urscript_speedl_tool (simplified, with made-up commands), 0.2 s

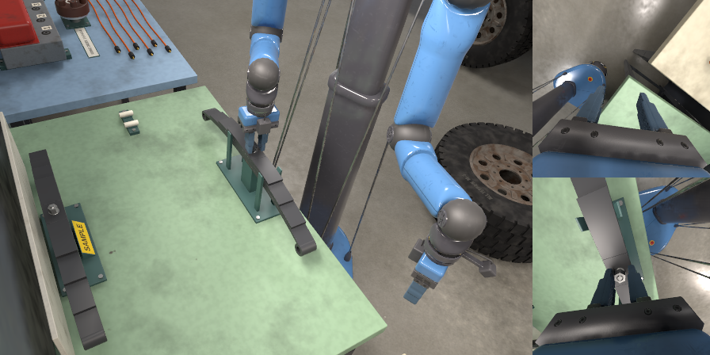R 51 774 875, 0 100 0, 93 0 38, 25. L 406 783 480, 1 100 0, -59 0 -81, 58. Base. Camera 1775, 7 71 70, 99 -10 0

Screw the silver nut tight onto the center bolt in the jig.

right: speedl(in_tool([0.000, 0.000, -0.002, 0.00, -0.01, -2.00]), a=5)
right: rq_move(186)
left: speedl(in_tool([0.000, 0.000, 0.000, 0.00, 0.00, 0.00]), a=5)
left: rq_move(98)
set_base([0.000, 0.000, 0.00])
